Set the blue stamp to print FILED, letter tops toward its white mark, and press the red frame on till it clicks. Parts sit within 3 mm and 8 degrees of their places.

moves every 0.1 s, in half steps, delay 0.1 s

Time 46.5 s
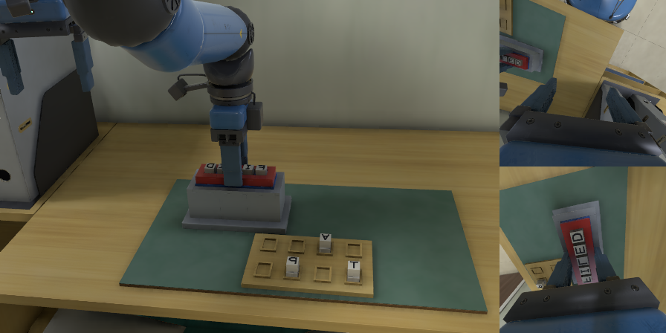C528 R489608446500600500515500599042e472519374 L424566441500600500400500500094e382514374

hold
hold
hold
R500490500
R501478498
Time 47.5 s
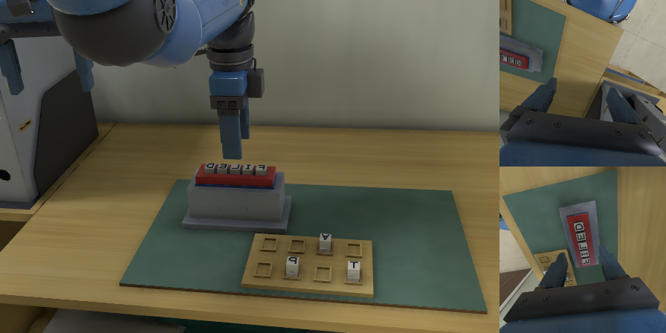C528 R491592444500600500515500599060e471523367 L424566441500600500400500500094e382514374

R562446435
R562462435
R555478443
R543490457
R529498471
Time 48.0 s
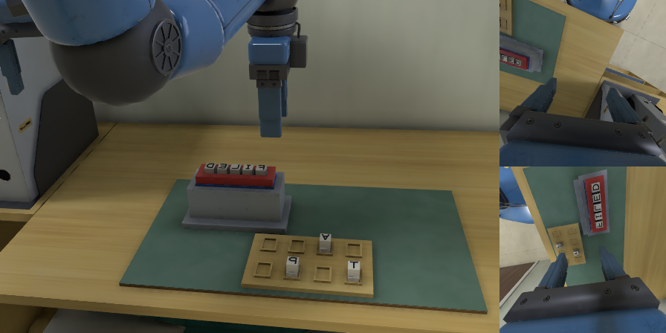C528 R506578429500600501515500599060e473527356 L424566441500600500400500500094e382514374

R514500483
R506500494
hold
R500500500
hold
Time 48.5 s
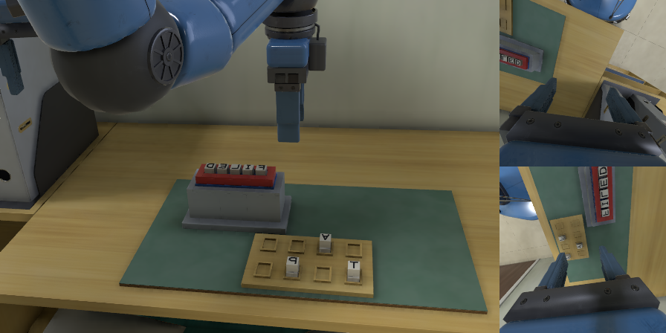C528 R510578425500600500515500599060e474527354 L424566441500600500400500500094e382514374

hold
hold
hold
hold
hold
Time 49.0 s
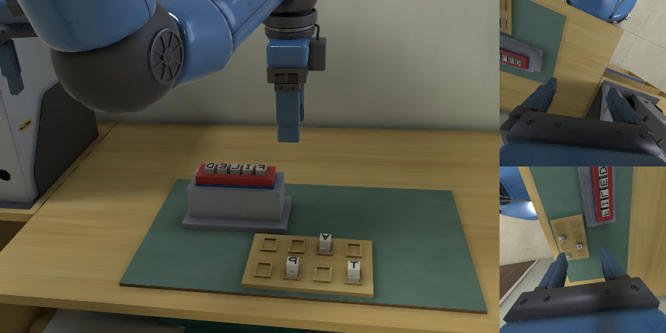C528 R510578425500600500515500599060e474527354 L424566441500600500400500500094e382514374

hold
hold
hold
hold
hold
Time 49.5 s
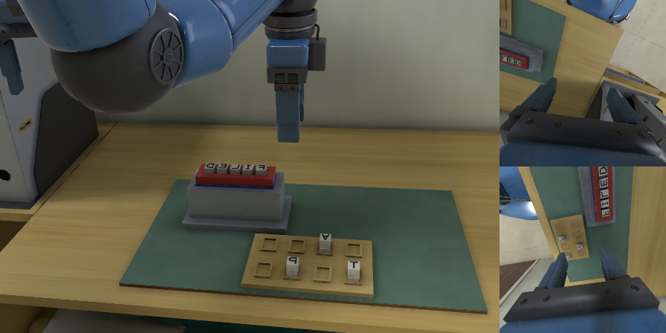C528 R510578425500600500515500599060e474527354 L424566441500600500400500500094e382514374

done
